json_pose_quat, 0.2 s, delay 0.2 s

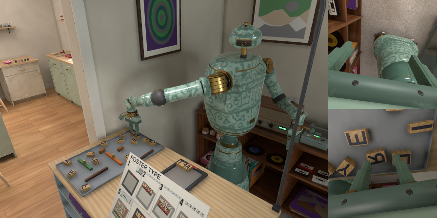R -409 -507 920, 1 0 -100, -98 -18 -1, 44. L 330 207 839, 0 0 -100, 0 -100 0, 110. Base. Camera 771 -1206 1711, -70 57 -42, 65 76 -4
{"right": {"position": [-0.409, -0.507, 0.920], "rotation": [0.004, -0.767, 0.642, -0.002], "gripper": 0.044}, "left": {"position": [0.330, 0.207, 0.839], "rotation": [0.000, 1.000, 0.000, 0.000], "gripper": 0.110}, "base": [0.000, 0.000, 0.000]}

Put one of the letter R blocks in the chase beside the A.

{"right": {"position": [-0.394, -0.505, 0.920], "rotation": [0.004, -0.774, 0.633, -0.002], "gripper": 0.047}}
